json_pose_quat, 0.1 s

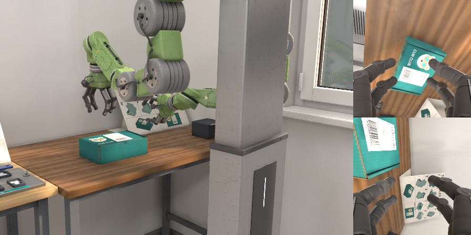R 447 -145 989, 93 -12 -34, 34 -4 94, 53, tips 19 -35 147, 18 35 147, -18 35 146, -18 -36 146. L 502 74 1017, 9 -12 -99, 97 21 6, 54, tips 19 35 147, 18 -35 147, -18 -35 147, -18 35 147. Base. Camera -735 1075 1324, 63 -75 -21, -76 -65 2
{"right": {"position": [0.447, -0.145, 0.989], "rotation": [0.431, 0.616, 0.541, 0.377], "gripper": 0.053, "thumb": [0.019, -0.035, 0.147], "index": [0.018, 0.035, 0.147], "middle": [-0.018, 0.035, 0.146], "ring": [-0.018, -0.036, 0.146]}, "left": {"position": [0.502, 0.074, 1.017], "rotation": [0.072, 0.627, 0.775, -0.017], "gripper": 0.054, "thumb": [0.019, 0.035, 0.147], "index": [0.018, -0.035, 0.147], "middle": [-0.018, -0.035, 0.147], "ring": [-0.018, 0.035, 0.147]}, "base": [0.000, 0.000, 0.000]}

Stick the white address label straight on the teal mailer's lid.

{"done": true}
